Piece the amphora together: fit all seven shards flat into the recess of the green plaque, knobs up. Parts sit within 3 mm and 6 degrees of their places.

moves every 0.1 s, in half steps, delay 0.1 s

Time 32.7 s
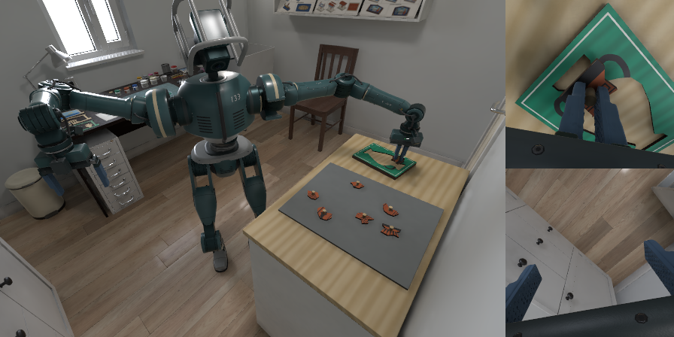C538 R375613381500600499597500524110e337568446 L655669475499600500408499539012e593597513

L506520502
L500510500
hold
hold
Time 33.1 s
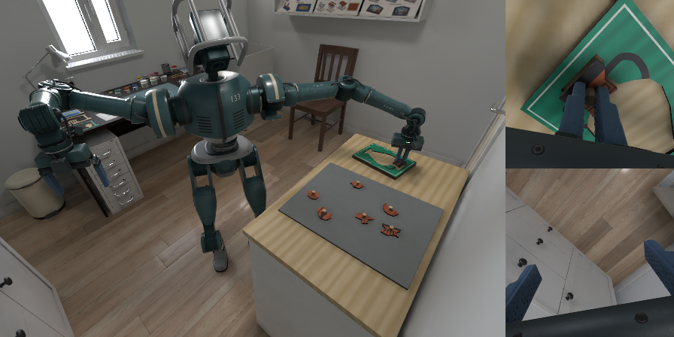C538 R375613381500600499597500524110e337568446 L657674475501600500409501541012e593599509

hold
L500506500502500501500
L502514501
L502516499502500501500
L500514500
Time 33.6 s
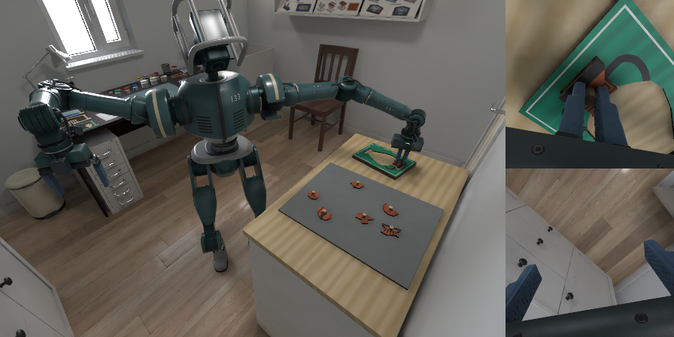C538 R374613381500600499597500524110e337568446 L657675475500600501409500541012e594599508

L501510498
L500510500
hold
hold
